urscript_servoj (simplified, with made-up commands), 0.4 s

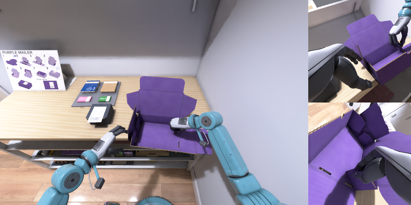R joints 17 13 -15 105 42 -75 -56, 464 -115 848, 26 0 -97, 30 95 8, 0, tips 16 40 123, 20 52 125, 5 50 124. L joints -23 17 -5 130 43 -30 -15, 376 144 896, 43 -44 -78, -81 20 -56, 66, tips 15 -6 124, 21 -87 126, 4 -87 125. Torso joints 339. Base. Head 0 46. Camera 136 0 1397, 70 0 -72, 0 -100 0
right: servoj([0.2936, 0.2269, -0.2682, 1.8321, 0.7280, -1.3157, -0.9737])
right: rq_move(255)
right: set_thumb([0.016, 0.040, 0.123])
right: set_index([0.020, 0.052, 0.125])
right: set_middle([0.005, 0.050, 0.124])
left: servoj([-0.4004, 0.2994, -0.0798, 2.2655, 0.7498, -0.5188, -0.2559])
left: rq_move(80)
left: set_thumb([0.015, -0.006, 0.124])
left: set_index([0.021, -0.087, 0.126])
left: set_middle([0.004, -0.087, 0.125])
set_torso([0.339])
set_base([0.000, 0.000, 0.0000])
set_head([0.0005, 0.8016])

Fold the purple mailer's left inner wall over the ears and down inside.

right: servoj([0.2890, 0.2257, -0.2724, 1.8055, 0.7290, -1.3037, -0.9890])
right: set_thumb([0.019, 0.070, 0.108])
right: set_index([0.019, 0.031, 0.114])
right: set_middle([0.005, 0.042, 0.119])
left: servoj([-0.4083, 0.2591, -0.0981, 2.2598, 0.7104, -0.4921, -0.2716])
left: rq_move(81)
left: set_index([0.021, -0.087, 0.125])
set_base([0.000, 0.000, -0.0001])
